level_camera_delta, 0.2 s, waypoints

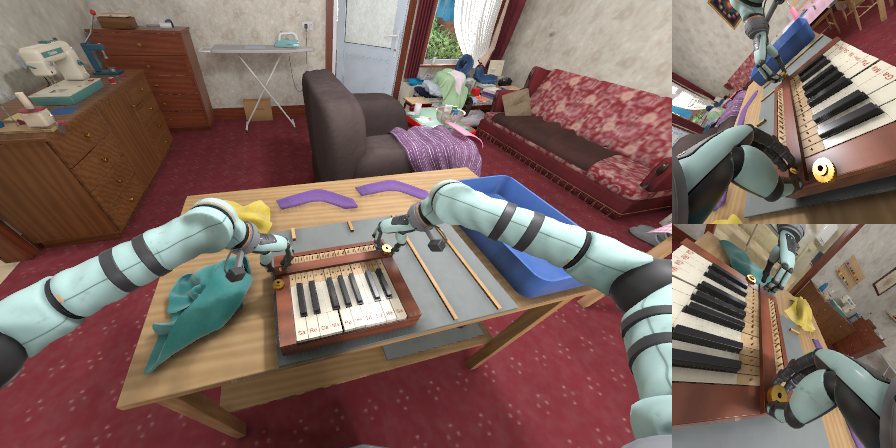R 146 458 399, 2 100 0, -90 2 44, 16, tips 12 25 104, 21 52 105, 4 53 105. L -116 459 336, -2 100 0, -79 -1 -62, 16, tips 13 -25 105, 20 -53 105, 5 -53 105. Base. Head -12 33. Camera 547, 3 69 73, 100 -4 0

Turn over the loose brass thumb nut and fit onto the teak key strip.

R498500499501607501487t502506499i498496499m501497499 L501500502499601498499t500499499i500500500m500499499 B500500500 E501500
